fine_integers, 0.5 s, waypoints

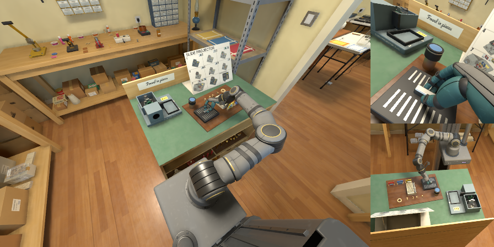R 425 -296 50, -3 40 -91, 100 10 1, 10, tips 13 29 105, 20 51 106, 6 51 106. Base. Camera 4 120 641, 53 -31 -79, -51 -86 0
42538,-29588,5043,-18854,-20827,-4051,970,1293,2852,10514,2005,5069,10568,554,5096,10550,0,0,0

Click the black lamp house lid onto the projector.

42554,-29621,7840,-18847,-20814,-4038,0,1400,4224,10094,1854,4356,10363,525,4582,10336,-6,15,0
